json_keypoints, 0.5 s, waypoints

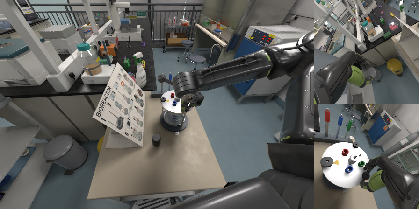R 413 -246 186, 1 0 -100, 57 -82 1, 37, tips 15 21 125, 24 73 126, 6 73 125, -10 40 66, -21 39 60. L 424 386 425, 0 1 -100, -100 0 0, 32, tips 15 -23 124, 21 -71 125, 4 -70 125, -12 -71 121, -27 -72 109. Base. Head -15 46. Camera 100 -20 581, 67 -18 -72, -26 -97 0
{"right": {"points": [412.5, -245.7, 306.3, 397.2, -222.9, 186.1, 429.5, -269.3, 186.5], "thumb": [14.8, 21.2, 124.6], "index": [23.8, 72.7, 125.5], "middle": [6.0, 72.7, 125.2], "ring": [-10.0, 40.0, 66.2], "little": [-21.5, 38.8, 59.5]}, "left": {"points": [423.6, 385.1, 545.1, 397.7, 386.6, 425.1, 449.6, 386.4, 425.2], "thumb": [14.9, -23.3, 124.1], "index": [20.7, -70.5, 125.5], "middle": [4.0, -70.0, 125.0], "ring": [-12.2, -70.7, 121.1], "little": [-27.3, -72.5, 108.9]}, "base": [0.0, 0.0, 0.000], "head": [-0.260, 0.803]}

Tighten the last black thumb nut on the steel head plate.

{"right": {"points": [412.8, -245.5, 306.3, 406.6, -235.8, 186.2, 420.7, -256.1, 186.4], "thumb": [15.7, 37.3, 122.1], "index": [23.0, 61.6, 123.9], "middle": [6.1, 63.2, 123.2], "ring": [-10.0, 40.0, 65.2], "little": [-21.1, 38.9, 59.3]}, "left": {"points": [424.0, 385.4, 545.0, 397.9, 386.8, 425.0, 450.0, 386.7, 425.0], "thumb": [15.5, -23.7, 124.0], "little": [-27.3, -72.6, 108.9]}, "base": [-0.1, 0.0, 0.000], "head": [-0.257, 0.803]}
